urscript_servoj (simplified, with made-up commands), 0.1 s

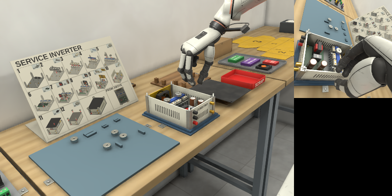R joints 30 15 99 21 83 -129, 578 -122 109, 6 6 -100, 55 83 8, 14, tips 21 49 176, 34 84 178, 9 84 178, -14 57 94, -30 56 83. Torso joints 425. Base. Camera 59 753 512, 60 -68 -42, -77 -64 -7
servoj([0.5267, 0.2543, 1.7343, 0.3738, 1.4414, -2.2435])
rq_move(229)
set_thumb([0.021, 0.049, 0.176])
set_index([0.034, 0.084, 0.178])
set_middle([0.009, 0.084, 0.178])
set_ring([-0.014, 0.057, 0.094])
set_little([-0.030, 0.056, 0.083])
set_torso([0.425])
set_base([0.000, 0.000, 0.0000])

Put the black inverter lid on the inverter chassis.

servoj([0.5379, 0.1982, 1.8055, 0.4390, 1.3233, -2.1379])
set_index([0.034, 0.083, 0.178])
set_little([-0.030, 0.056, 0.084])
